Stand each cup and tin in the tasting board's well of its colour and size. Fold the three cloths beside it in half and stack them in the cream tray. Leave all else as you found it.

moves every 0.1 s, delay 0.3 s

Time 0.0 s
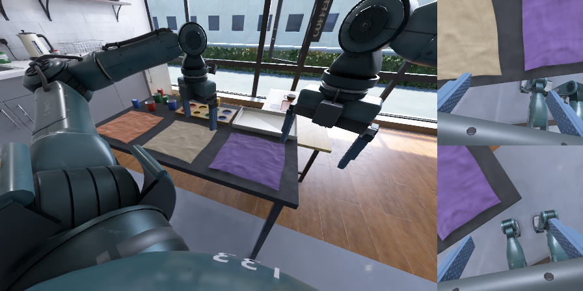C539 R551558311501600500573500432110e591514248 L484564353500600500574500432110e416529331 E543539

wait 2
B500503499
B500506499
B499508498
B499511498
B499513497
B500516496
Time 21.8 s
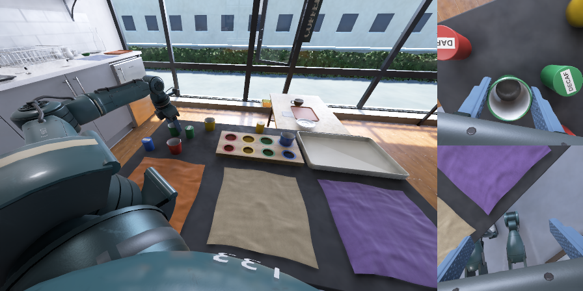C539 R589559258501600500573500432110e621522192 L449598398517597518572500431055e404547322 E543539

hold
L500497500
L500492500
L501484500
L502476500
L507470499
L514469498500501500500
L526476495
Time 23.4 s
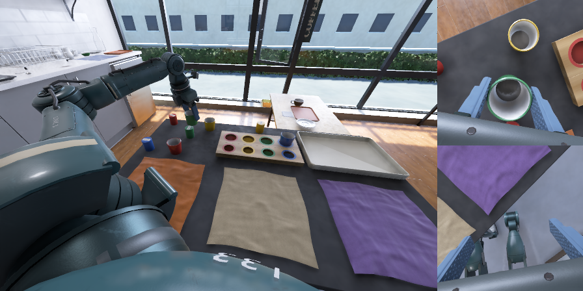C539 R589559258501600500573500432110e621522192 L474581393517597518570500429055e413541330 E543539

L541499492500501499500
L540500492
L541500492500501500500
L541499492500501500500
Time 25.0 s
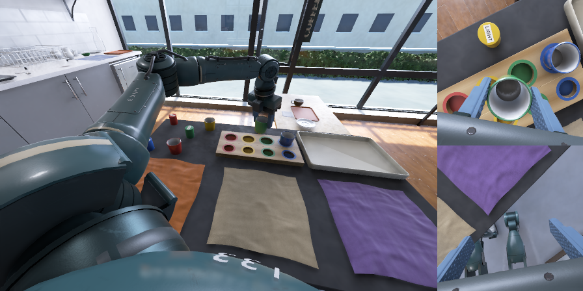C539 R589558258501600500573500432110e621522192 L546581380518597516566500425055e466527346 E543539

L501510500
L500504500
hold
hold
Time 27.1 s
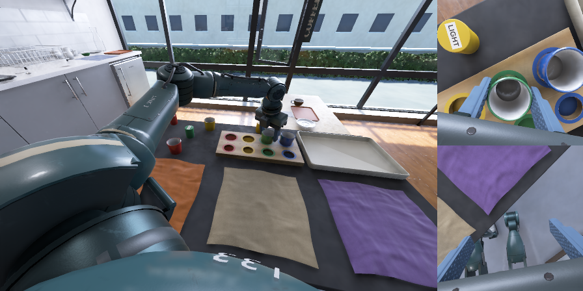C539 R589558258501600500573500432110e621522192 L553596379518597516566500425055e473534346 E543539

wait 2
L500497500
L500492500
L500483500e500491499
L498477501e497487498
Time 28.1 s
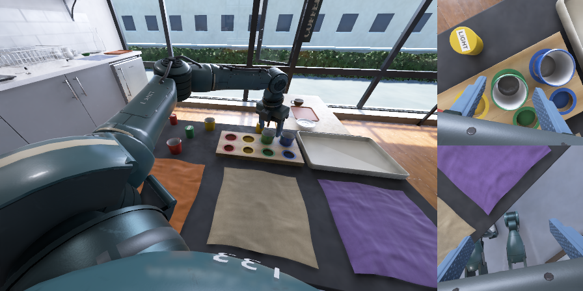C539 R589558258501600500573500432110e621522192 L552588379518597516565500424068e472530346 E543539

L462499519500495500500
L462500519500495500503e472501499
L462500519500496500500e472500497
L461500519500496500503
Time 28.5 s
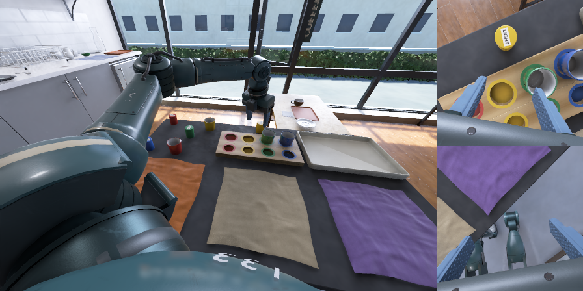C539 R589558258501600500573500432110e621522192 L538582386517597518570500429068e461528346 E543539

L461502519500495500500
L462501519500495500500
L462501519500496500500
L461501519500496500500
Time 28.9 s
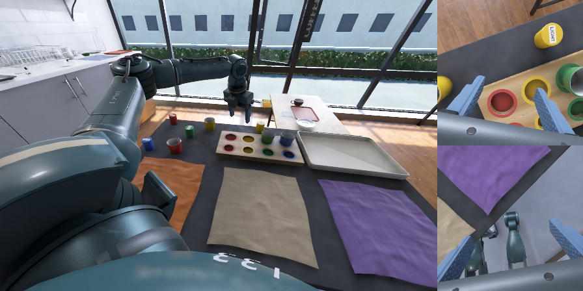C539 R589558258501600500573500432110e621522192 L520582394517597519575500434073e449530345 E543539

L461503519500496500500e482502495
L463505518500496501500
L470507515
L478511511500498500500
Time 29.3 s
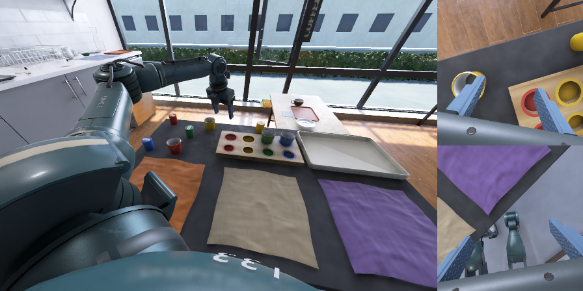C539 R589558258501600500573500432110e621522192 L503583403516597519579499439073e439533343 E543539

L486509507
L492505504
L496502502
hold
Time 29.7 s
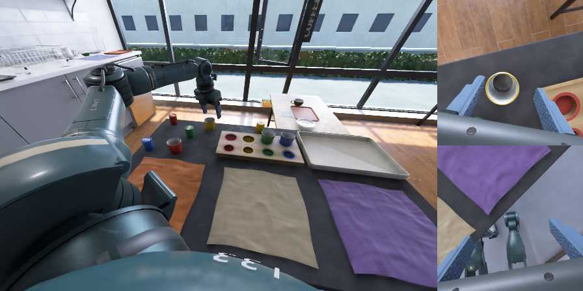C539 R589558258501600500573500432110e621522192 L491587408515597520581499442073e433534342 E543539

hold
L500511500
L500521500
L500525500500500501500
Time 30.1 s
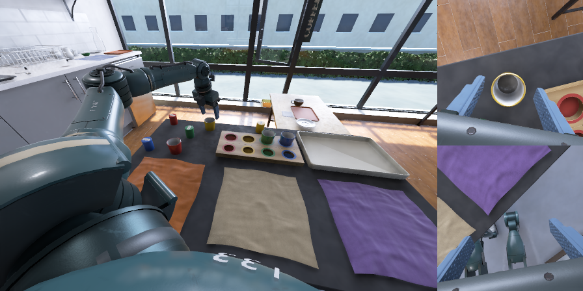C539 R589558258501600500573500432110e621522192 L489588409515597520581500442073e433535341 E543539

L500522499
L500513499
hold
hold
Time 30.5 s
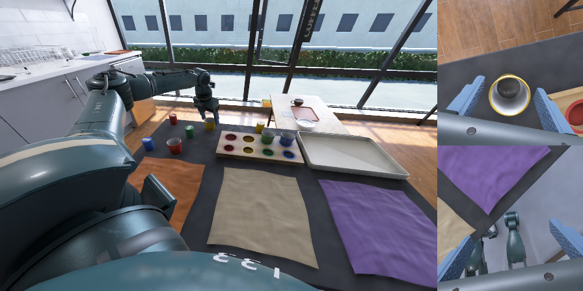C539 R589558258501600500573500432110e621522192 L490596409514597520581500442073e433537342 E543539

hold
L500500500500500500497
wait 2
L500500500500500500497
hold
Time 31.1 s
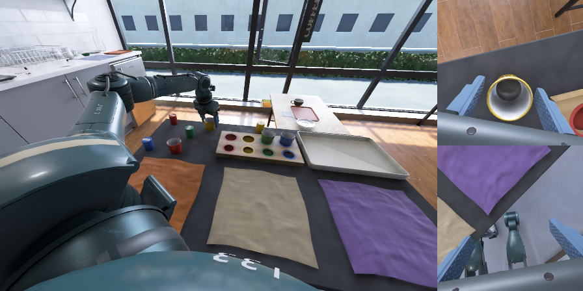C539 R589558258501600500573500432110e621522192 L489598409514597520581500442072e433538342 E543539

L500500500500500500497
hold
L500500500500500500497
hold
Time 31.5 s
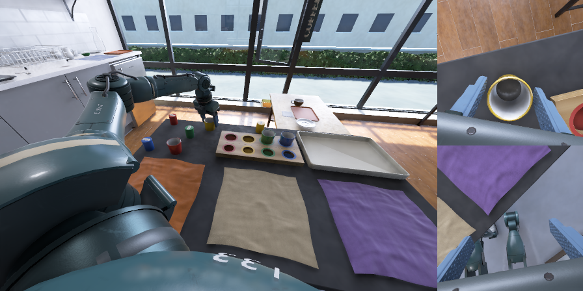C539 R589558258501600500573500432110e621522192 L489598409514597520581501442067e433538342 E543539

L500500500500500500497
hold
L500500500500500500497
hold
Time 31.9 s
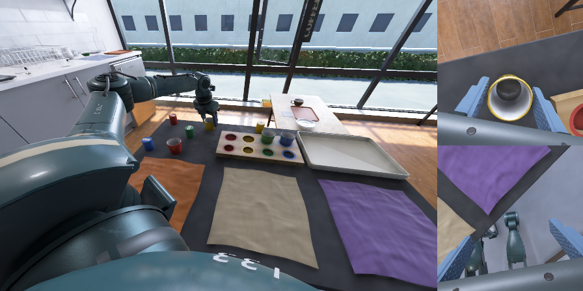C539 R589558258501600500573500432110e621522192 L489598409514597520581501442061e433538342 E543539

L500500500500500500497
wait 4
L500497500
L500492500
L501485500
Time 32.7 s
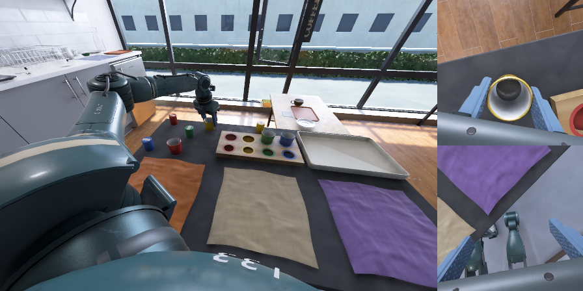C539 R589558258501600500573500432110e621522192 L489598409514597520581501442055e433538342 E543539

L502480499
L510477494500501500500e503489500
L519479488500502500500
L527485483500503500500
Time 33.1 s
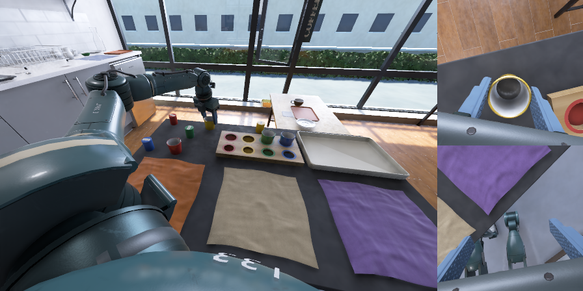C539 R589558258501600500573500432110e621522192 L489594409514597520581500442055e433537342 E543539

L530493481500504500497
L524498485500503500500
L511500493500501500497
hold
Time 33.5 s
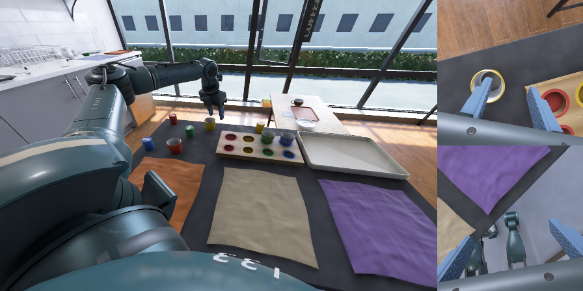C539 R589558258501600500573500432110e621522192 L499586403515597520579501439051e435533342 E543539

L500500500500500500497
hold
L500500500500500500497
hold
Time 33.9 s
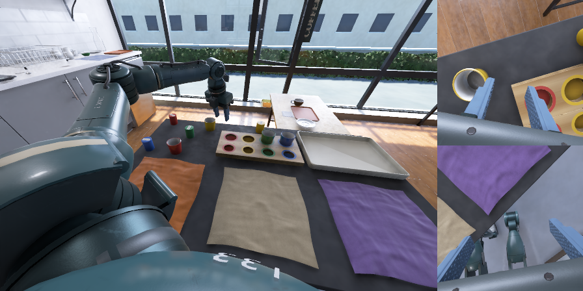C539 R589558258501600500573500432110e621522192 L503585400515597520578501438043e437533343 E543539

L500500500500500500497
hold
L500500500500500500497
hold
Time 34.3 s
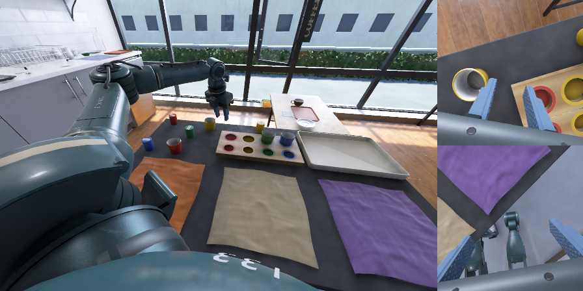C539 R589558258501600500573500432110e621522192 L504585400515597520578501438037e437533343 E543539

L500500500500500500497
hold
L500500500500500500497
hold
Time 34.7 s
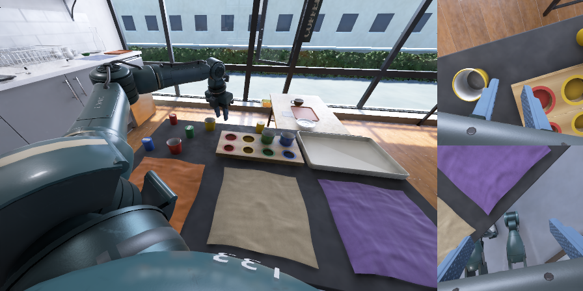C539 R589558258501600500573500432110e621522192 L504585400515597520578501438031e437533343 E543539

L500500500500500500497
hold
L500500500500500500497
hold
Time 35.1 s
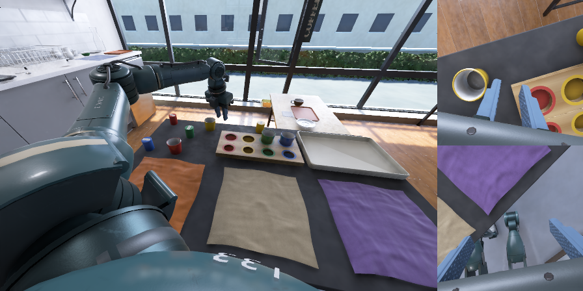C539 R589558258501600500573500432110e621522192 L504585400515597520578501438025e437533343 E543539

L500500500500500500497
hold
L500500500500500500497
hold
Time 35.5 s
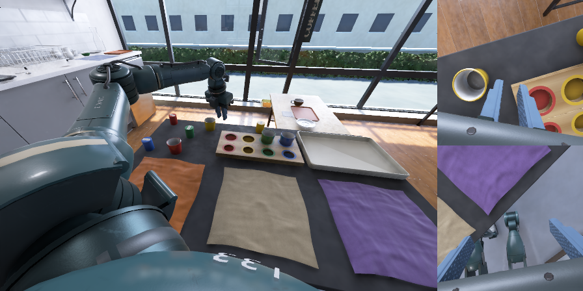C539 R589558258501600500573500432110e621522192 L504585400515597520578501438019e437533343 E543539

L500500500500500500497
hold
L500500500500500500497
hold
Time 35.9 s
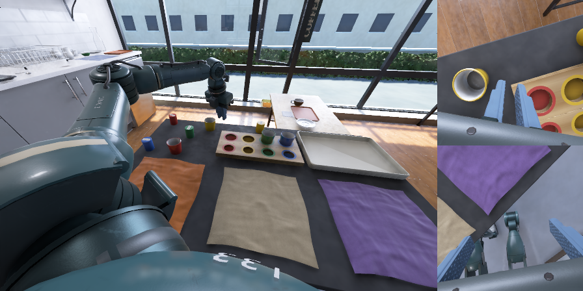C539 R589558258501600500573500432110e621522192 L504585400515597520578501438013e437533343 E543539

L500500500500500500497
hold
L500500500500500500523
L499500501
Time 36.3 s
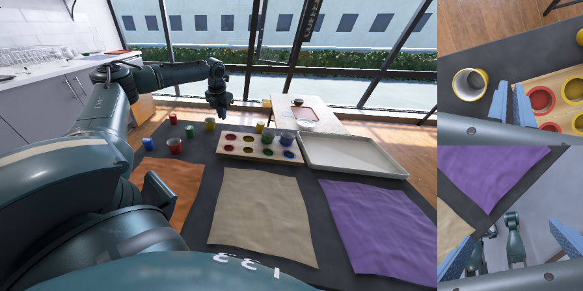C539 R589558258501600500573500432110e621522192 L504585400515597520578501438006e437533343 E543539

L497501502500500500540
L494501504
L491502506500501500539
L488503507500502500500
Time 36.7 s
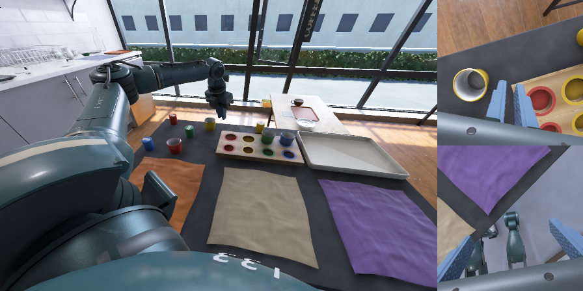C539 R589558258501600500573500432110e621522192 L503585401515597520578501438017e437533343 E543539

L485503509500502500535
L483503511
L484504511500501500500
L486503509500502500500
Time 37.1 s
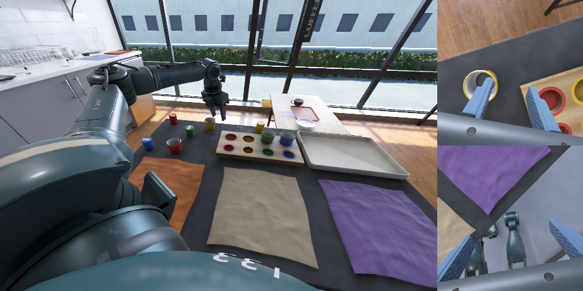C539 R589558258501600500573500432110e621522192 L499587403515597520577501436053e435534342 E543539

L488502507
L492501505500501500500
L495501503
L498501502
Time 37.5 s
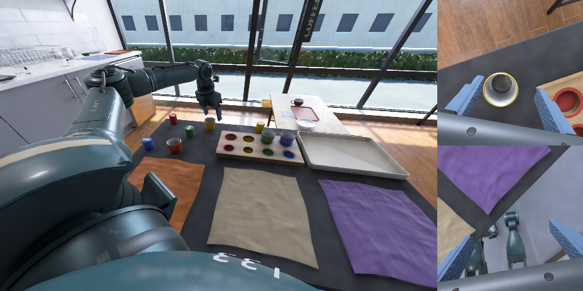C539 R589558258501600500573500432110e621522192 L492588408516597519576501434075e433535342 E543539

hold
hold
hold
L500510500
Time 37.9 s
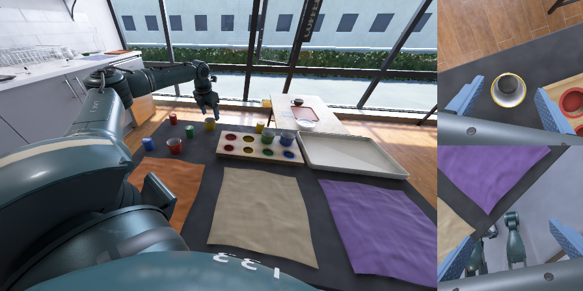C539 R589558258501600500573500432110e621522192 L490588409516597519575501434075e433536342 E543539

L500521500499500499500
L499525499
L499522499
L500513500
hold
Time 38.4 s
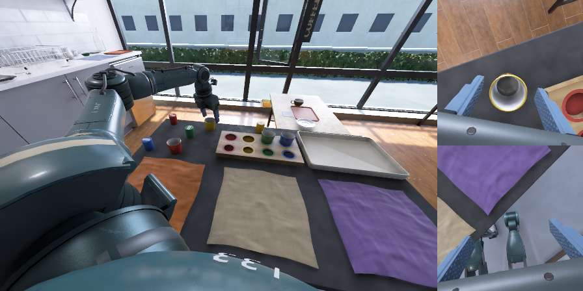C539 R589558258501600500573500432110e621522192 L490593409516597518575500434075e433537342 E543539

L501500500
hold
hold
hold
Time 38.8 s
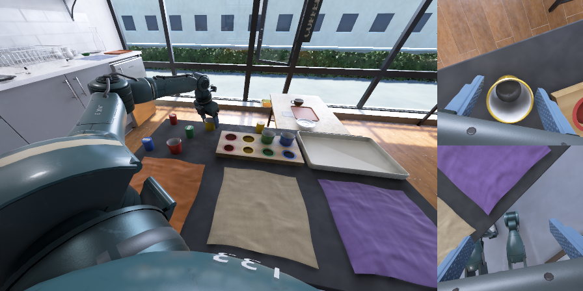C539 R589558258501600500573500432110e621522192 L490599409517597518575499434075e433539342 E543539

L500500500500500500495
hold
hold
L500500500500500500495
hold
